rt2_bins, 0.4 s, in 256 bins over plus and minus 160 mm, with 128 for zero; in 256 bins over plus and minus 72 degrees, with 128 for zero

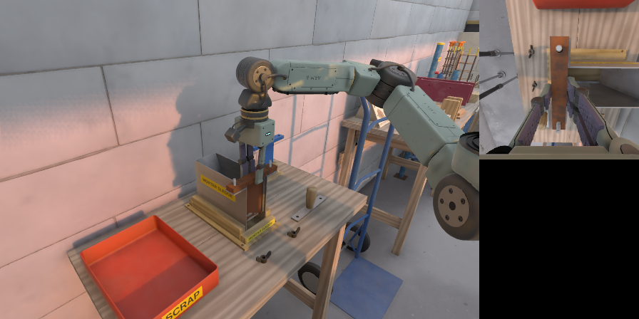R 656 97 182, -1 1 -100, 100 1 -1, 25. Base. Camera 252 545 527, 64 -63 -45, -70 -71 0

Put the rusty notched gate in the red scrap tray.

0 128 128 135 128 128 128 224 128 128 128
